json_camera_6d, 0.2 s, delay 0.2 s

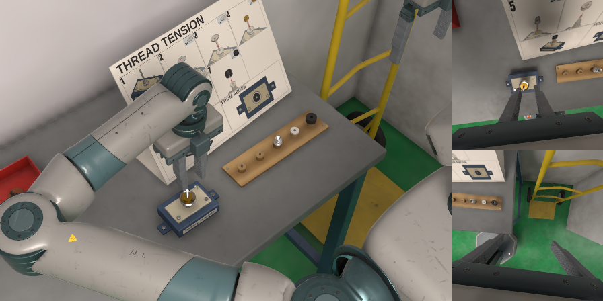R 414 -229 1270, -1 62 79, 81 -46 37, 128. L -71 55 1195, -1 61 79, 77 -50 40, 34. Base. Camera 1097, 1 -62 -79
{"right": {"position": [0.414, -0.229, 1.270], "rotation": [-0.586, -0.641, 0.496, 0.810, -0.458, 0.366], "gripper": 0.128}, "left": {"position": [-0.071, 0.055, 1.195], "rotation": [-0.639, -0.613, 0.465, 0.769, -0.499, 0.398], "gripper": 0.034}, "base": [0.000, 0.000, 0.000]}

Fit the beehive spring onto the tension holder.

{"right": {"position": [0.414, -0.229, 1.271], "rotation": [-0.586, -0.642, 0.495, 0.810, -0.458, 0.366], "gripper": 0.128}, "left": {"position": [0.004, 0.009, 1.246], "rotation": [-0.639, -0.612, 0.466, 0.769, -0.499, 0.398], "gripper": 0.034}, "base": [0.000, 0.000, 0.000]}
